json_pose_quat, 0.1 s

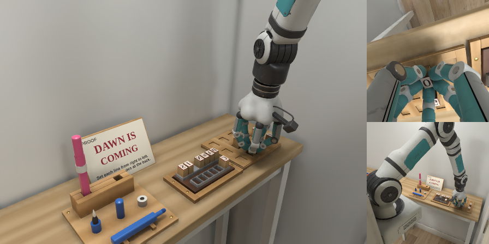R 588 -94 38, 12 0 -99, 84 54 10, 15, tips 0 -17 147, 15 -5 145, 9 11 146, -8 13 147, -13 -4 146. Base. Camera 118 361 420, 78 -43 -45, -47 -88 1
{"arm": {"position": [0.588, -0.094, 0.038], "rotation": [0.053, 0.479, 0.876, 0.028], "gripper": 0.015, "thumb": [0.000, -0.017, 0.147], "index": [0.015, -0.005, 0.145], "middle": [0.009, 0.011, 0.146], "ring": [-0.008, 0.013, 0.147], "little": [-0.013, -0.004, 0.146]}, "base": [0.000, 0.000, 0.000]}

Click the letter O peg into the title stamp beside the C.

{"arm": {"position": [0.587, -0.094, 0.038], "gripper": 0.011, "thumb": [0.000, 0.008, 0.130], "index": [-0.009, 0.003, 0.125], "middle": [-0.010, -0.013, 0.123], "ring": [0.012, -0.017, 0.119], "little": [0.017, 0.006, 0.122]}}
